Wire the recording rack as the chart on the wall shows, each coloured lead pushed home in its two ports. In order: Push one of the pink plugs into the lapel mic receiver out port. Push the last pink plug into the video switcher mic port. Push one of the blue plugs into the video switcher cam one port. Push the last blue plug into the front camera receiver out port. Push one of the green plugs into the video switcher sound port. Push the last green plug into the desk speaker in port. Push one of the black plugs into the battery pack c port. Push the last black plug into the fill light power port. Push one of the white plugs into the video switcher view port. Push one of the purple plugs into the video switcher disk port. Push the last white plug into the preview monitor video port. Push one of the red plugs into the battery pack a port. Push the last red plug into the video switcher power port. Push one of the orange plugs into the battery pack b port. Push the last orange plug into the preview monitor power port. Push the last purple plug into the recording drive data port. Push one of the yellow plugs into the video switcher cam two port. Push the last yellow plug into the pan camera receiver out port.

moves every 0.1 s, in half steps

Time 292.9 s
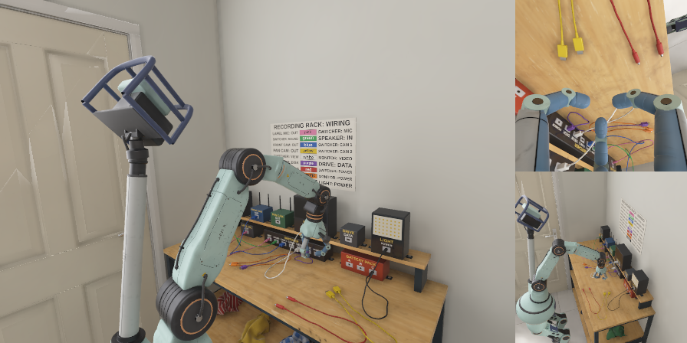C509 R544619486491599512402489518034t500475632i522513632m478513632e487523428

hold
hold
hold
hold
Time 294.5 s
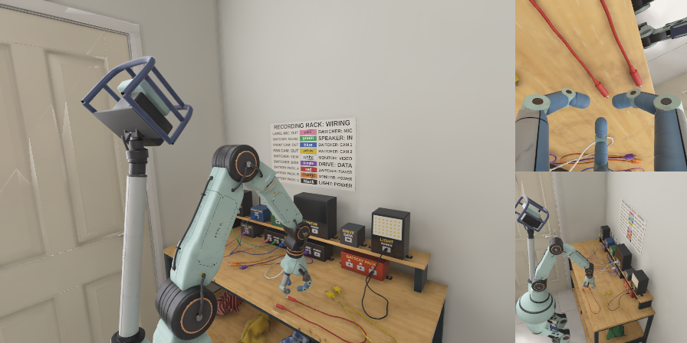C509 R524645471492599512402489518034t500475632i522513632m478513632e483520426

hold
R510512494500498500500
R519524490500496500500t500503499i496497498m504497498
R521532491500496500500t500501500i500499500m501500500
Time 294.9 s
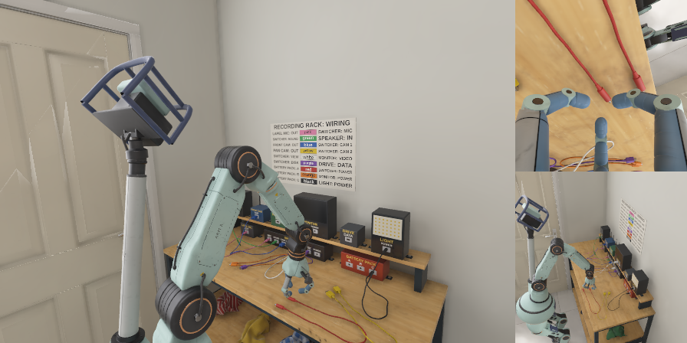C509 R526648470491599511402489517033t500475632i521512632m479512632e486521427

R516532493500496500500t500504498i494497497m506497497
R507528495t500499501i500501501m499500501
R501526498t500500501i501501501m499500501
R500522500
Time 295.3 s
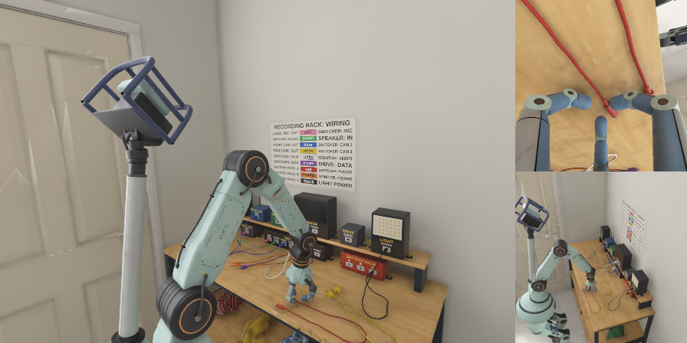C509 R528655469491599511402489515029t500477632i519511632m481511632e490525430

R500516500
R500508500
Rt500499501
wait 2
Rt500504501i496498500m504498500
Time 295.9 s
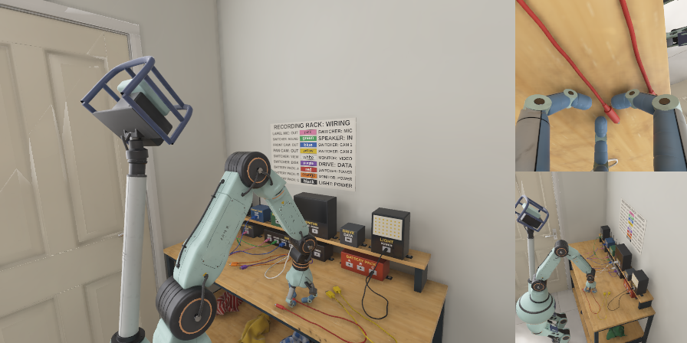C509 R528656469491599511402490515030t500477632i520512632m480511632e491525431

hold
Ri496498500m504498500
Rt500503501i496497500m504498500
Ri496497500m504498500
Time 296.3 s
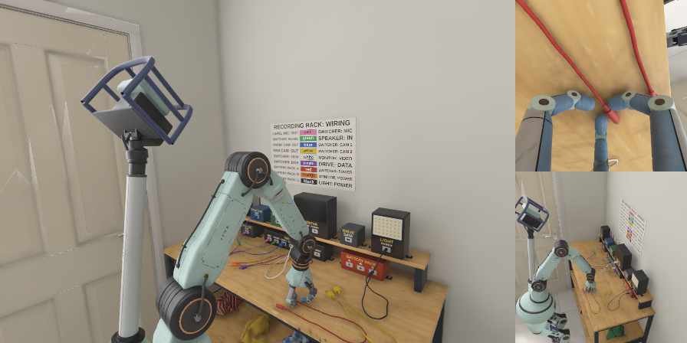C509 R528656469491599511402490515021t500482632i516509632m484509632e491525431

Rt500502501i496497500m504498500
Rt500503501i496498500m504498500
Rt500503501i496498500m504498500
Rt500503501i500501500m501500500
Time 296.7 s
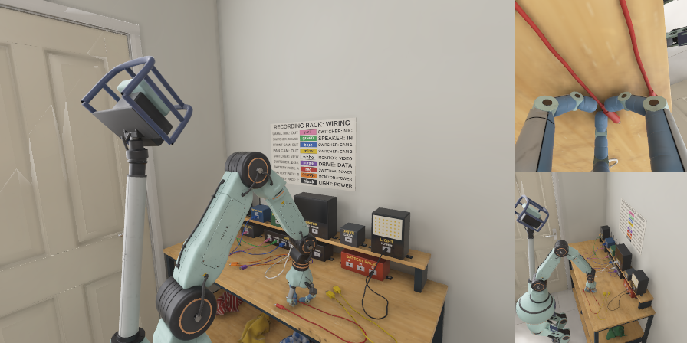C509 R528656469491599511402490515012t500486632i512507633m488507633e491525431

Rt500504501i501501500m499500500
hold
Rt500504501
Rt500504500
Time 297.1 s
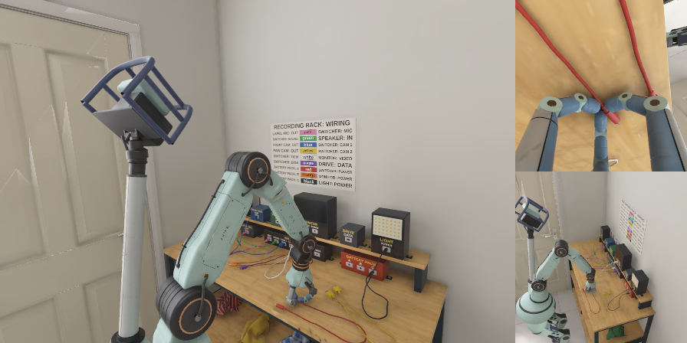C509 R528656469491599511402490515010t500490632i513508633m487507633e491525431

Rt500504500
Rt500504500
Rt500504500
Rt500505500
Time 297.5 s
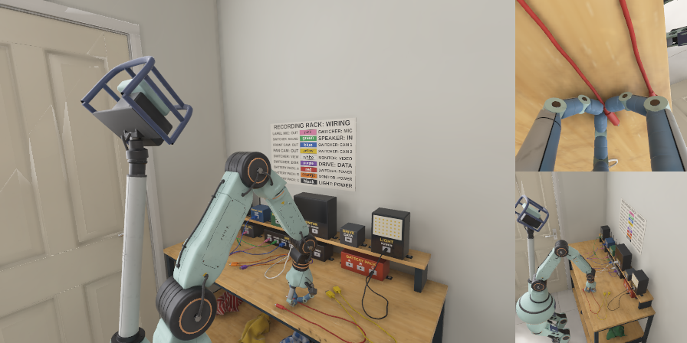C509 R528656469491599511402489515007t500495632i513508632m487507633e491525431

Rt500503500
Rt500502498i496497498m505498497
Rt500505496i491494495m510495494
Rt500507494i488492492m512494492
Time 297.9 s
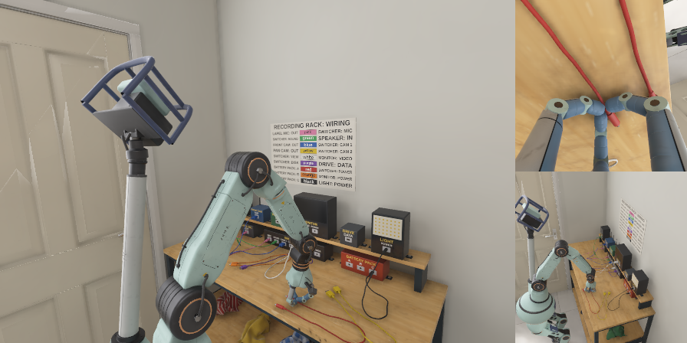C509 R528657469491599511402489515003t500497632i512508632m490505631e491526431

Rt500506496i491494494m508496495
R500494500t500505497i493495496m505497497
R500480500
R500464500i493495495
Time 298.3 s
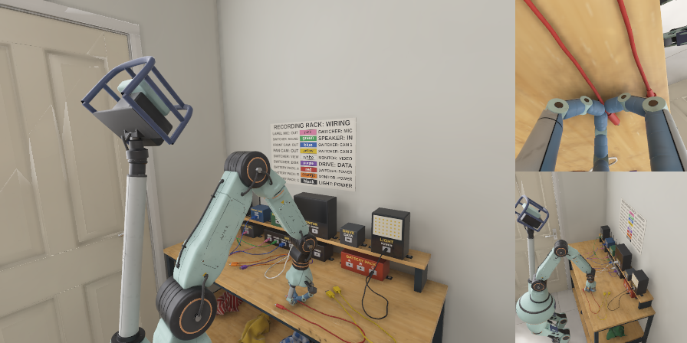C509 R528655469491599511402489515001t500497632i511507632m491505631e490525430

R500452500m506497496
R500456500
R500480500
hold
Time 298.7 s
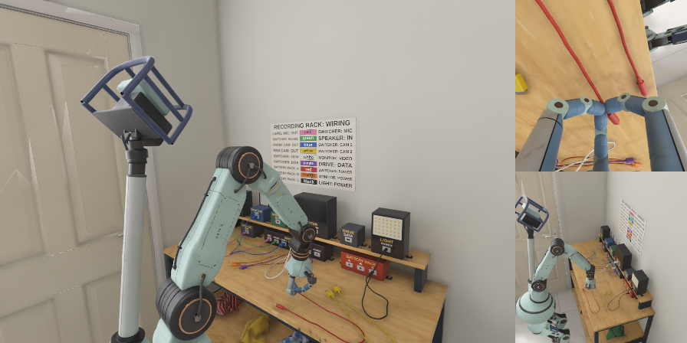C509 R528647469491599511402490515001t500497632i511507632m491505631e486521427

hold
hold
hold
R497500501
hold
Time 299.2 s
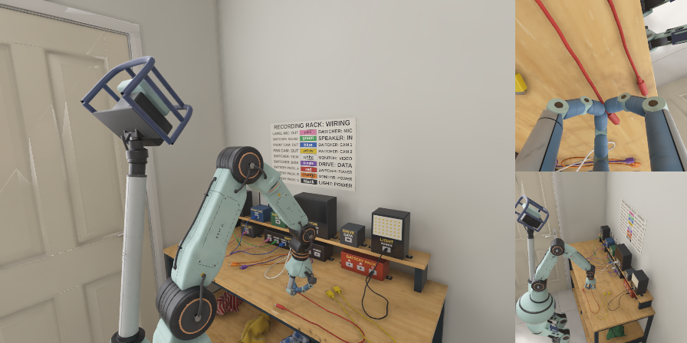C509 R528647469491599511402489515001t500497632i511507632m491505631e486521427

hold
hold
R502482497501512503500t500508494i489493492m509495494
R507460492502524504500t500509493i488492490m510494492
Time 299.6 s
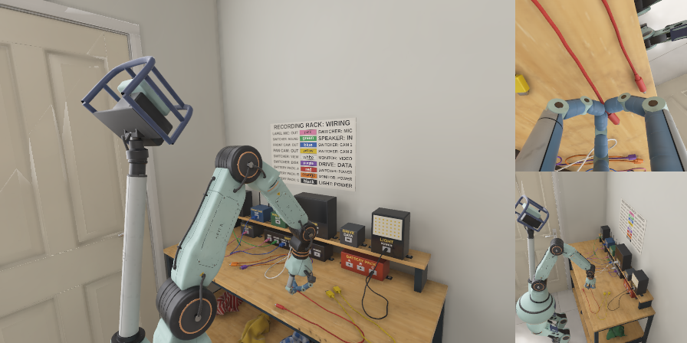C509 R528644469491599512403488521001t500497632i511507632m492505631e485521426

R509440489502534504500
R509426484502542504500i488492491m510494492
R510416483504548505500t500510493i487491490m511494492
R514406480506554506500t500511492i486490489m513493490
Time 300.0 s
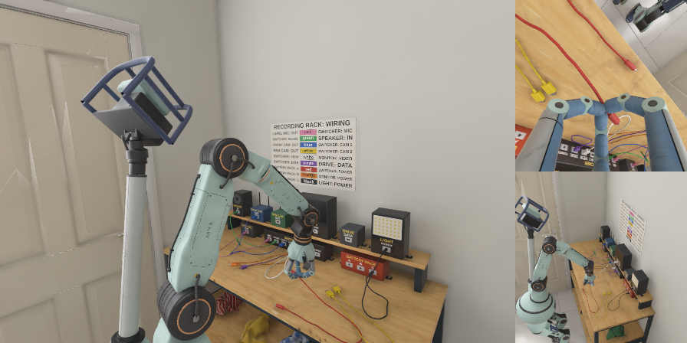C509 R531627465493598518416484552000t500498632i510507632m492505631e477515418

R516402479505558507500t500512490i484489486m514492488
R517404478505556507500t500512490i483489486m515491487
R518406476509552505500
R521406475513548501500t500511491i485490488m514492489
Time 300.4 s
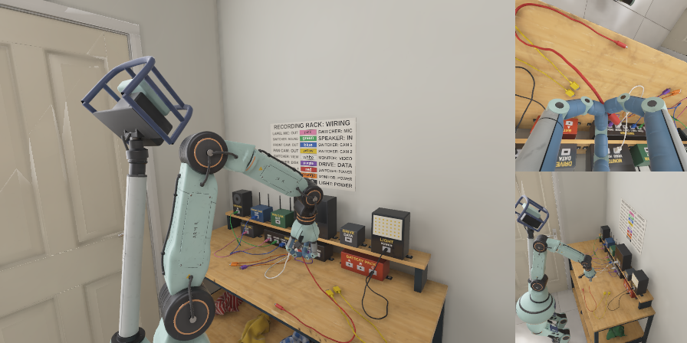C509 R535605460499596527445477580000t500498632i510507632m492505631e465511409

R525406473515544497500t500509494i488492491m511494492
R527408469518540496500t500506496i491494494m507496495
R528412467519540495500t500504498i495496497m504498498
R529412468517540494500
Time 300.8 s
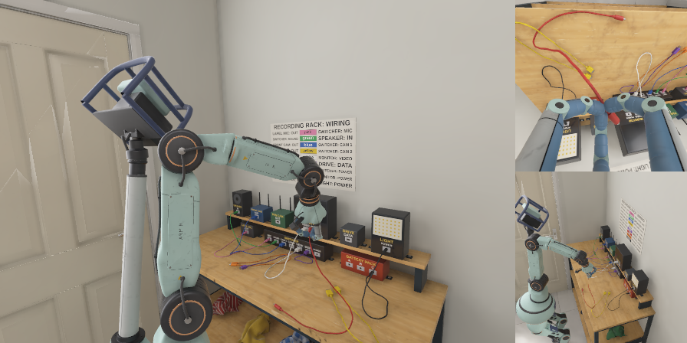C509 R541585454513591538471466590001t500497633i511507633m492505632e453509404

R529412468519540495500t500505497i494495496m505497497
R532412468519540495500m504497497
R532410468519542495500t500504497i494496496m504498497
R529412468518540492500
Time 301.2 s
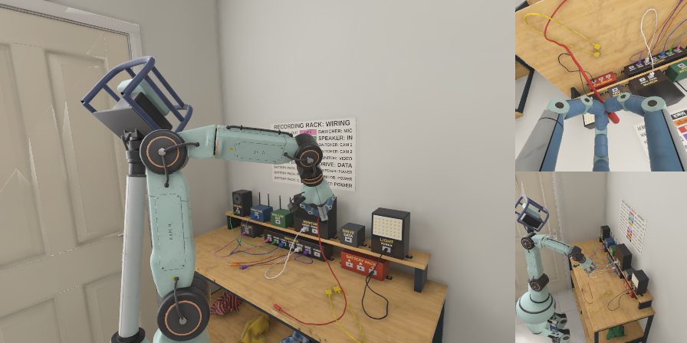C509 R548565447529584545498454589001t500497633i511507633m491505632e445509404

R528412470518540492500
R526408471518538492500
R525408473517534487500
R524410474515530481500
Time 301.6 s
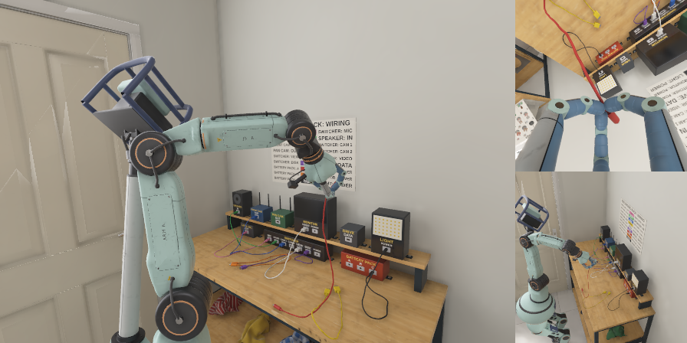C509 R554544440548575545517441579001t500497633i511507633m491505632e439510406

R523408476514528480500
R520404477514526480500
R520406477514526480500
R519406479514526480500
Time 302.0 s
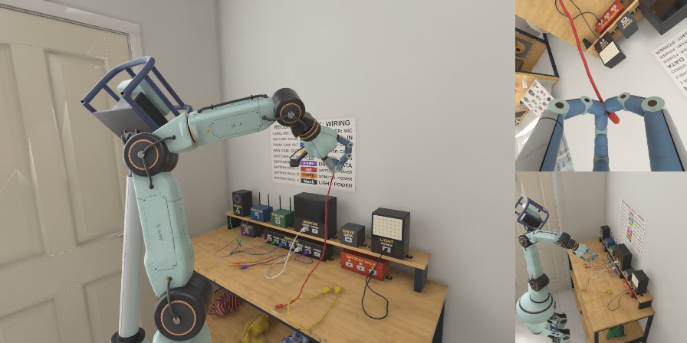C509 R559523435567562541522431569001t500497633i511507633m491505632e435511407

R517404482515528478500
R512406486514526480500
R508404491511516481500
R506404494507508483500
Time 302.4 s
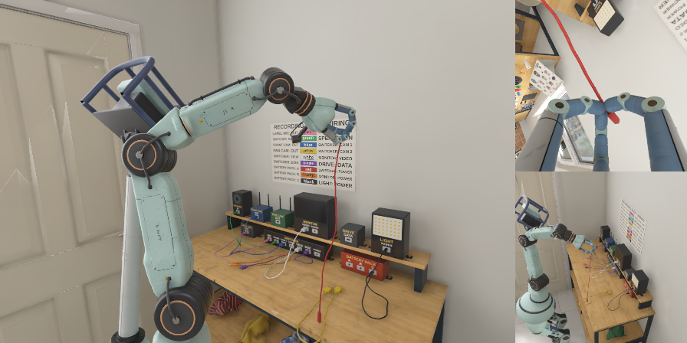C509 R562501432581548534522422559001t500497633i511507633m491505632e434511408

R505418496505502487500
R501434498505500491500
R499450502504500493500
R499464502501500494500
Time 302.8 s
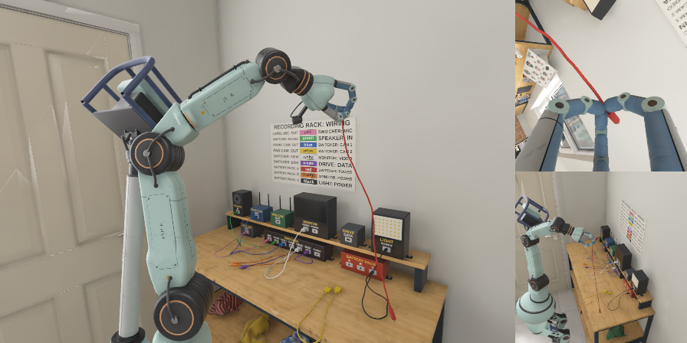C509 R562487432584542535517419556001t500497633i511507633m491505632e438510409

R499480502
R500494500501500498500
R500500500
R500500500501500498500
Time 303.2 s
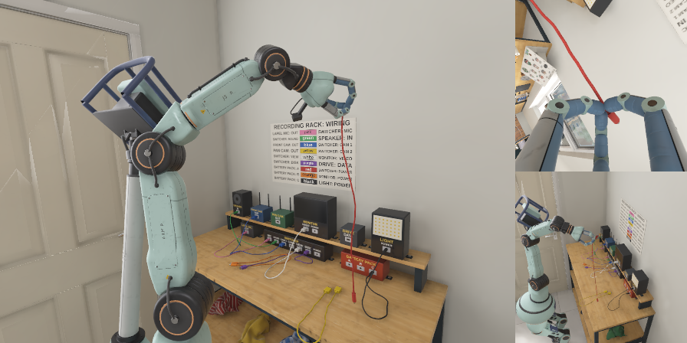C509 R562485432584541535516419556001t500497633i511507633m491505632e439510409

hold
hold
hold
hold
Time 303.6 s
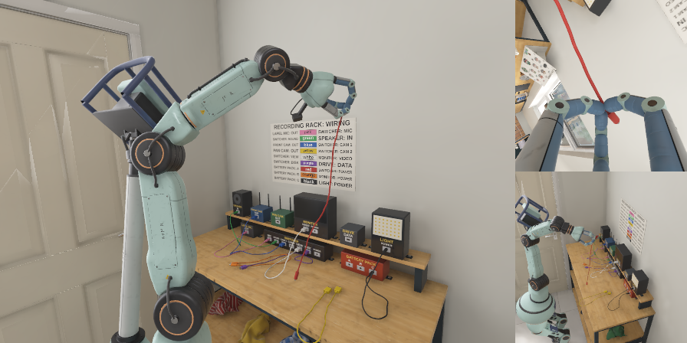C509 R562485432584540535516418556001t500497633i511507633m491505632e438510409

hold
hold
hold
hold
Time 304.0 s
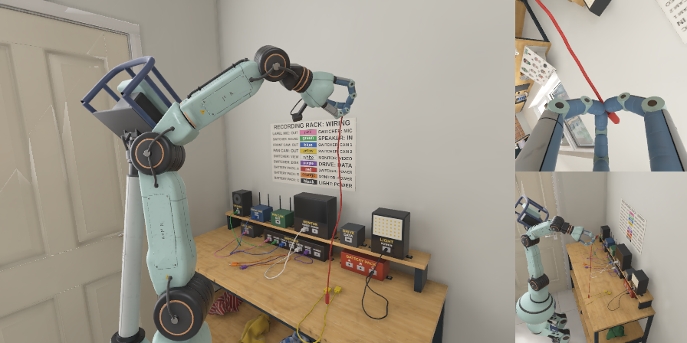C509 R562485432584540535516418556001t500497633i511507633m491505632e438510409

hold
hold
hold
hold
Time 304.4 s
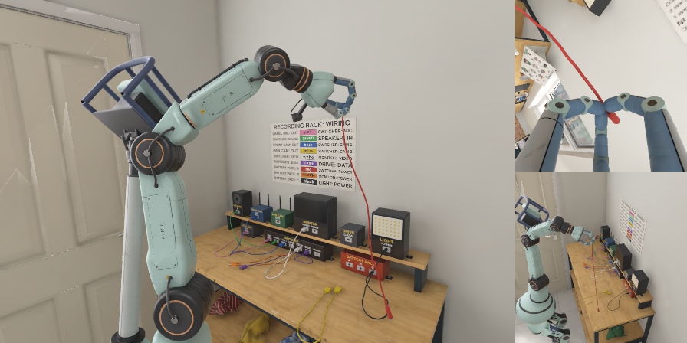C509 R562485432584540535516418556001t500497633i511507633m491505632e438510409

hold
hold
hold
hold
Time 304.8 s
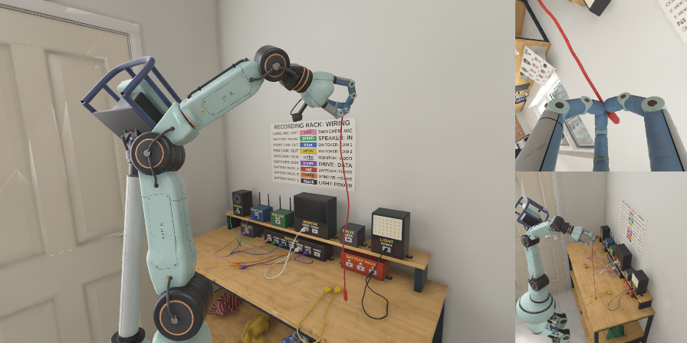C509 R562485432584540535516418556001t500497633i511507633m491505632e438510409

hold
hold
hold
hold
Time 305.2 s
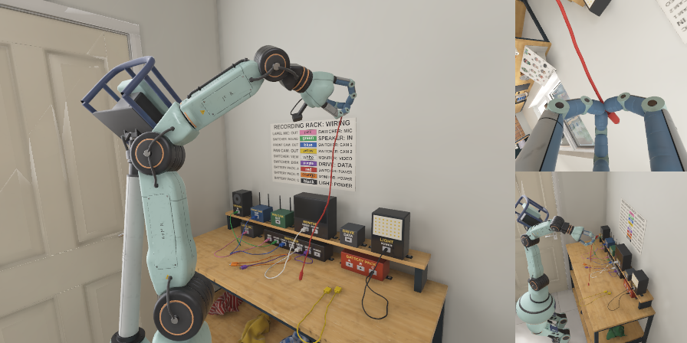C509 R562485432584540535516418556001t500497633i511507633m491505632e438510409

R486500513500496500500
R471500527500492500500
R455500539500488500500
R446502547500484500500
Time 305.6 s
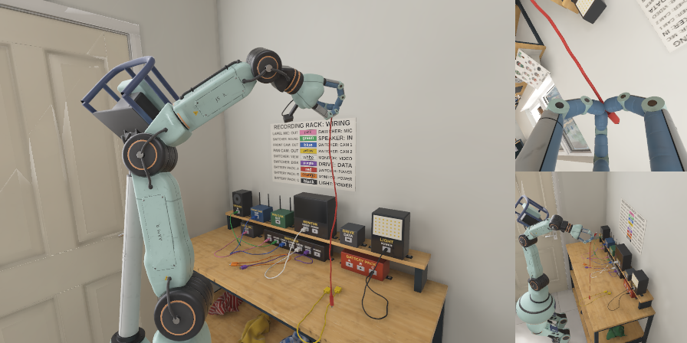C509 R555486439582540541512418557001t500497633i511507633m491505632e434511408

R435502557500480500500
R427502564499478502500
R423502567499478502500
R426502566500476500500
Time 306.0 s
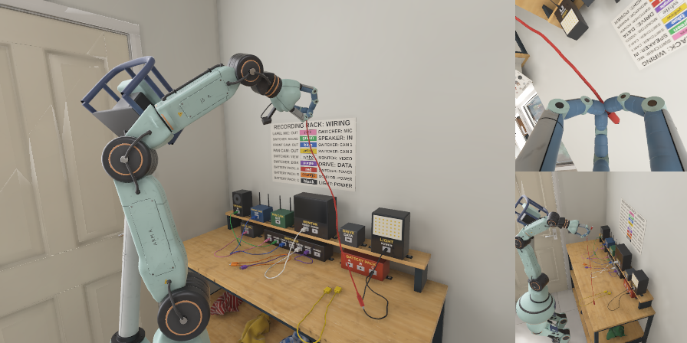C509 R539486453574540553502419558001t500497633i511507633m491505632e426512400

R425502568502476501500
R425502568501476503500
R426504569499476502500
R425504570500476500500
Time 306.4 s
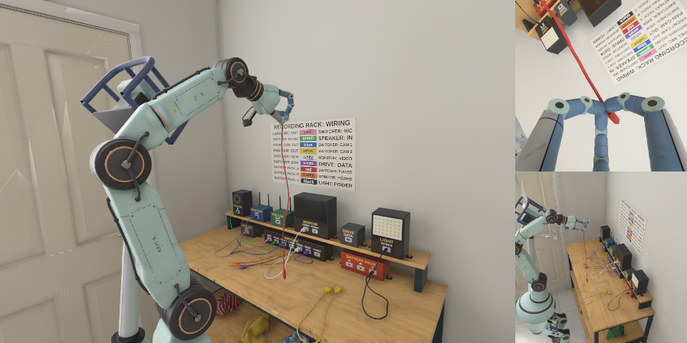C509 R522487468564541565493419558001t500497633i511507633m491505632e429512382

R424504572500476500500
R423504571500476500500
R423506574500476500500
R424508572500476500500
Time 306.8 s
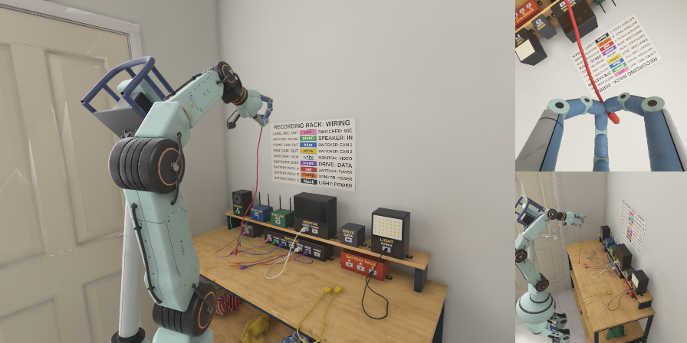C509 R506488484552540575483419556001t500497633i511507633m491505632e449512369

R424508572500476500500
R425512570500476500500
R427522567500476500500
R433536565499476502500
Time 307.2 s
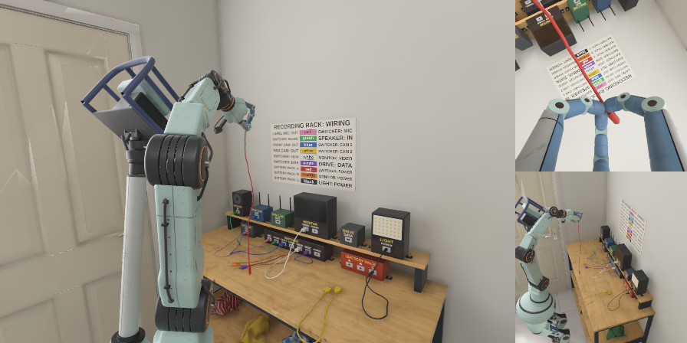C509 R489492500539541583474419552001t500497633i511507633m491505632e461512373

R451558550492486507500
R472580537483494509500
R499592522479500509500
R523594508482502508500
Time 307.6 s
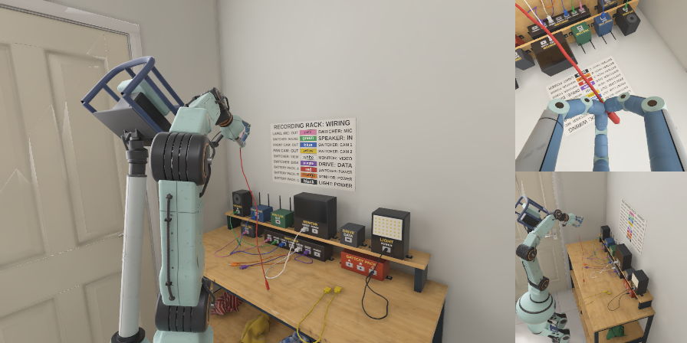C509 R485510507533553578476424561001t500497633i511507633m491505632e462511378

R541590500483504509500
R553586496484508507500
R560584495484508507500
R563580494484508507500
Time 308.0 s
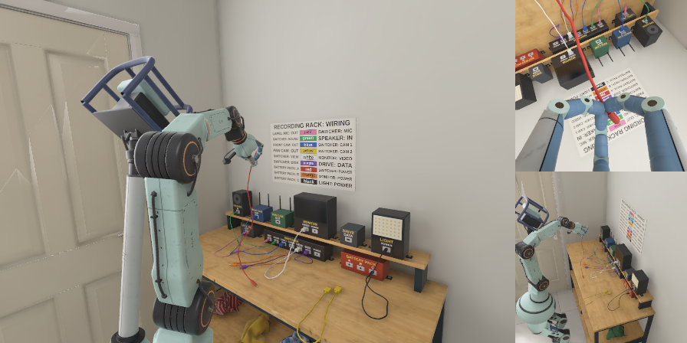C509 R497529506533563570484430570001t500497633i511507633m491505632e455510380

R563578494484510507500
R563582494484510507500
R562582496485508505500
R561580498485508505500
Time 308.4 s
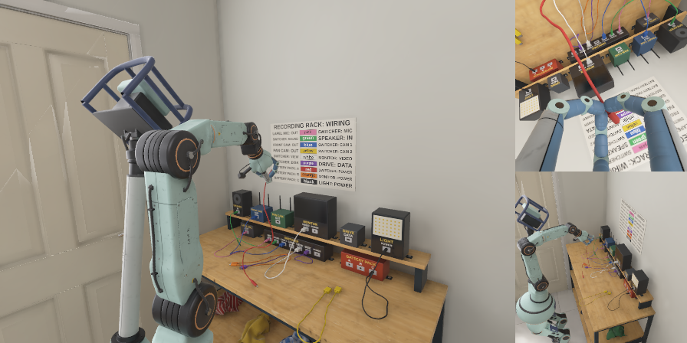C509 R511548505534572561492438578001t500497633i511507633m491505632e452509387

R562582501484510507500
R561582502485510510500
R560584504485510510500
R559584506486512508500
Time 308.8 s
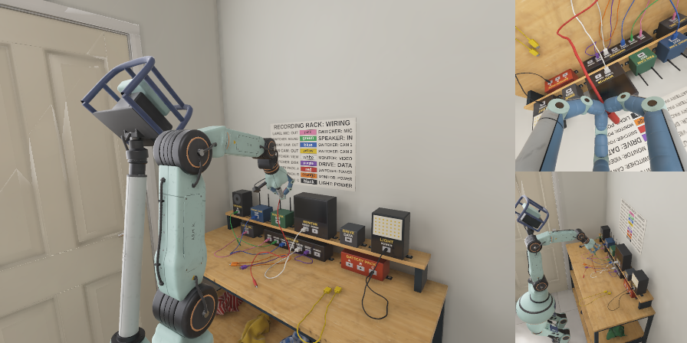C509 R524566505532581550502447585001t500497633i511507633m491505632e456509400

R558584508486512508500
R556584507485510510500
R556584507485510510500
R556582507486510508500
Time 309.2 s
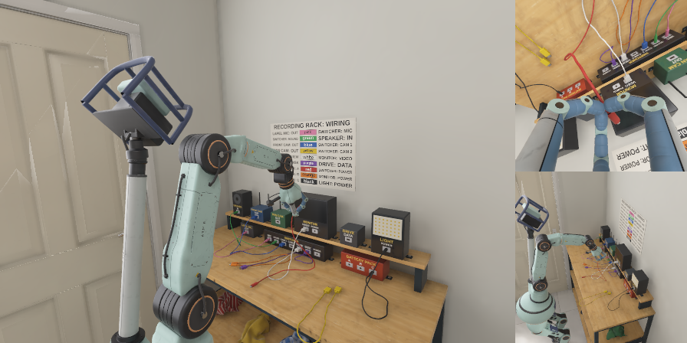C509 R537585506529588538513457590001t500497633i511507633m491505632e466512414

R557584505488510509500
R558586503488510509500
R557586500489508507500
R553586496490504506500
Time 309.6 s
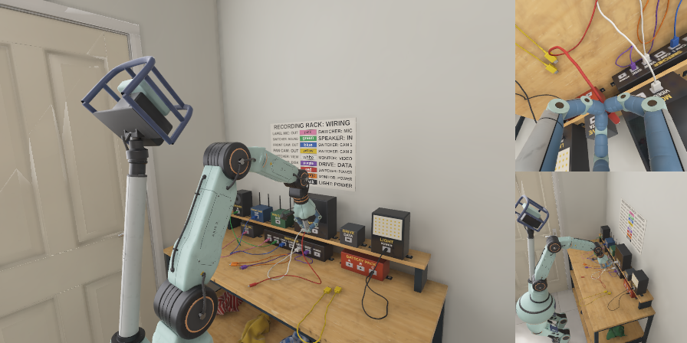C509 R550605506524593528521467592001t500497633i511507633m491505632e478518426

R552588490493500505500
R554586487494498503500
R552586486495496501500
R551586487495496501500
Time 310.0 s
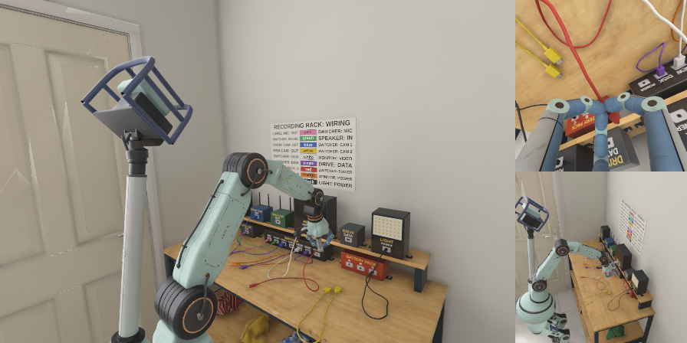C509 R561624503521595523520473594001t500497633i511507633m491505632e489526434

R554586489494498503500
R555584492495498504500
R556576499496498502500
R554566506
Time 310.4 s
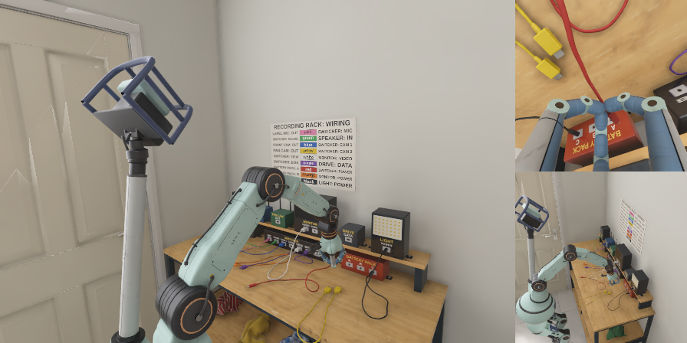C509 R573642502517596520520477595001t500497633i511507633m491505632e502538441

R547552511
R534536513
R518518508
hold
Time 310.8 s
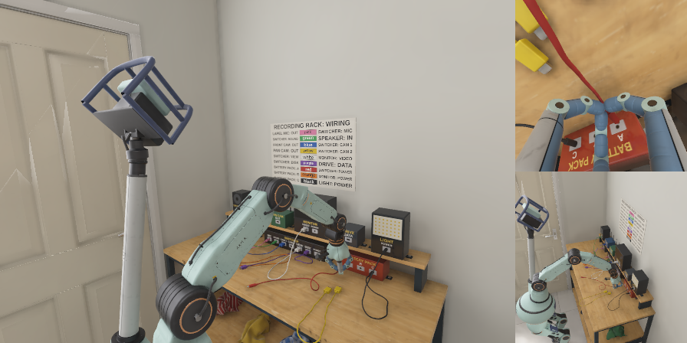C509 R580649504518596520520477595001t500497633i511507633m491505632e508547445

hold
hold
R510502503500496496500
R519504504501492494500
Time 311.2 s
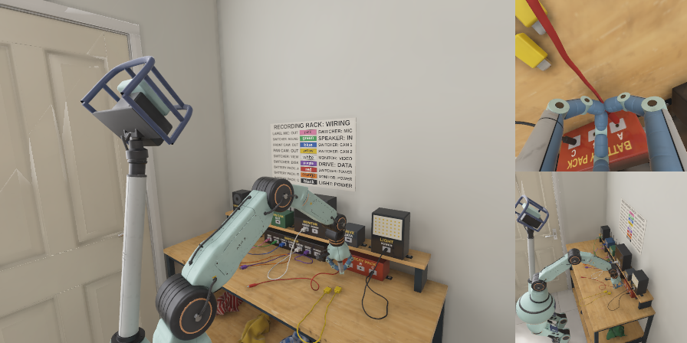C509 R581649505519596521517476596001t500497633i511507633m491505632e508547445

R520506505503494495500
R516504504503496495500
R508502502
hold
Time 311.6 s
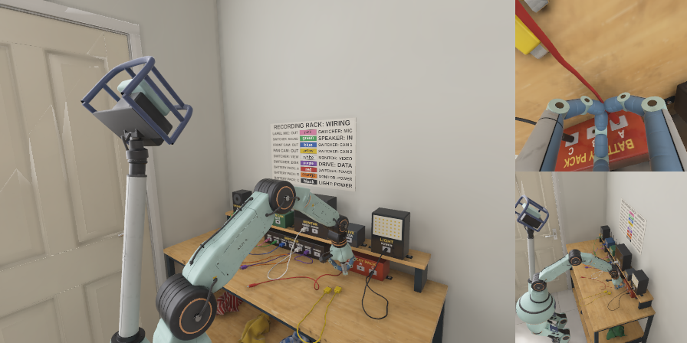C509 R584650505521595522514474596001t500497633i511507633m491505632e510549445

R500500500
hold
R502500501
R502502504501504503500
R505504507501508505500
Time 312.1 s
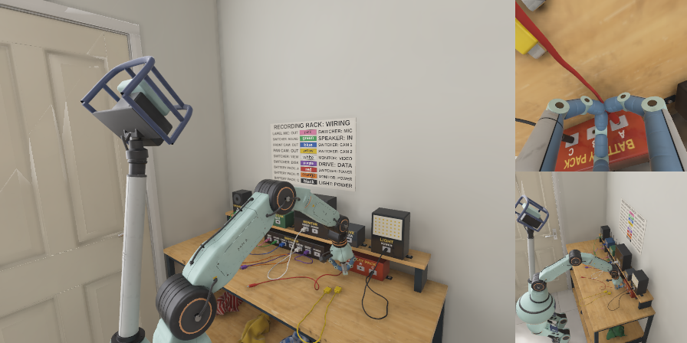C509 R584650506521595522516474595001t500497633i511507633m491505632e510549445

R507504508501506505500
R506504506
hold
R502500501
hold
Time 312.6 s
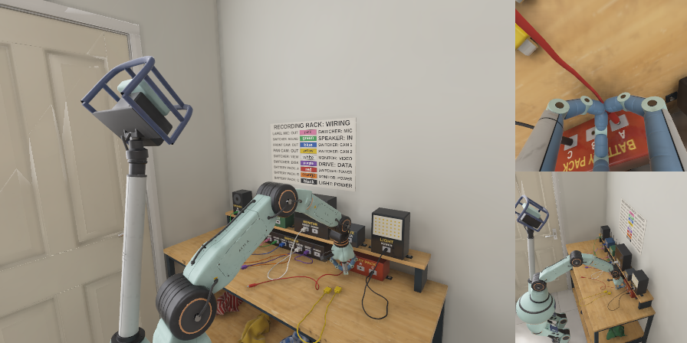C509 R586651507519596522518474595001t500497633i511507633m491505632e511552446

hold
R501502503
R502502504
R503502502
hold
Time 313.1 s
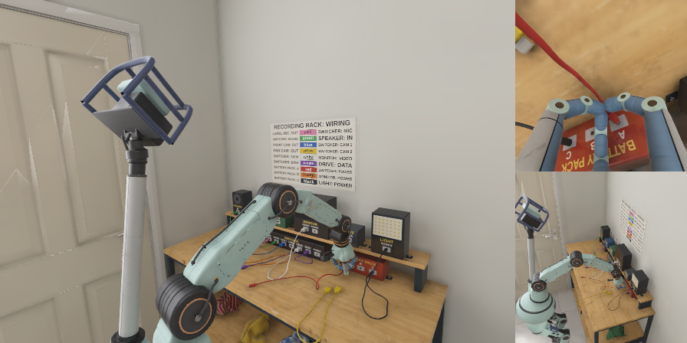C509 R586651507519596522518474595001t500497633i511507633m491505632e512553446

hold
hold
R501496505
R502494508
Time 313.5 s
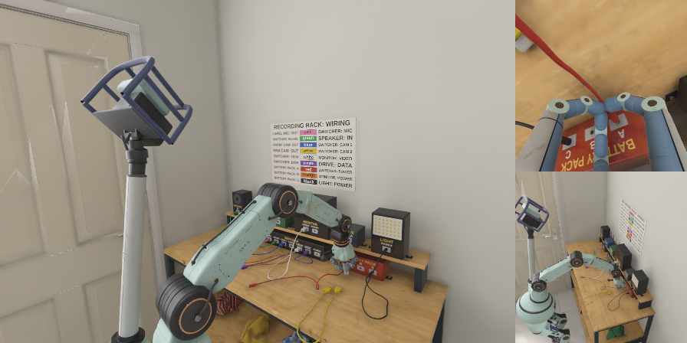C509 R586650508519596522518474595001t500497633i511507633m491505632e512553446

R502496508506500494500
R503498506511500488500
R502500504515500486500
R504500505517500487500
